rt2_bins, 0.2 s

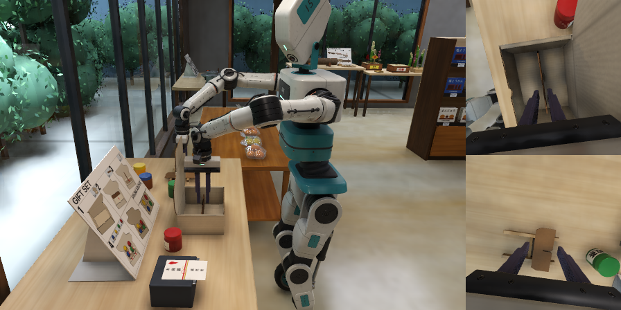R 574 -97 60, 0 0 -100, 3 100 0, 74. L 478 242 75, 0 0 -100, 100 -4 0, 22. Base. Camera 446 1372 703, -6 -93 -37, -100 6 1

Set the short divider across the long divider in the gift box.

0 127 128 111 128 128 128 108 117 127 158 122 128 116 205 128 128 128
